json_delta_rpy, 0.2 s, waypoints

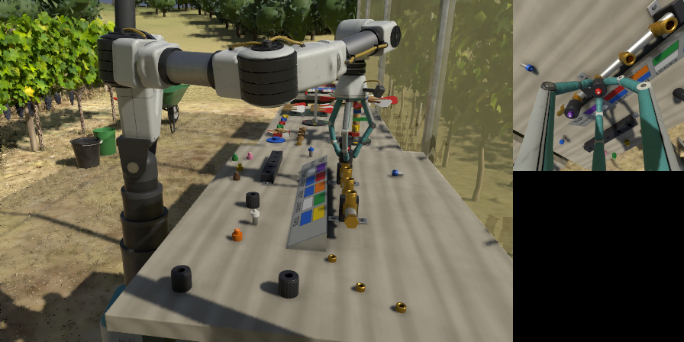R 583 -150 97, 0 0 -100, -99 -12 0, 25, tips 0 -18 198, 17 8 199, -16 12 199. Base. Camera 328 -1156 387, 2 95 -31, 100 -2 0

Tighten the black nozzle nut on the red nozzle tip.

{"arm": {"position": {"x": -0.3, "y": 0.5, "z": 1.6}, "rotation": {"roll": 0.0, "pitch": 0.1, "yaw": -17.0}, "grip": 0.06, "thumb": {"thumb_x": 0.0, "thumb_y": 22.6, "thumb_z": -8.6}, "index": {"index_x": -34.0, "index_y": -12.0, "index_z": -14.0}, "middle": {"middle_x": 28.0, "middle_y": -22.0, "middle_z": -14.0}}, "base": {"forward": -0.1, "left": 0.9, "turn_left": 0.0}}
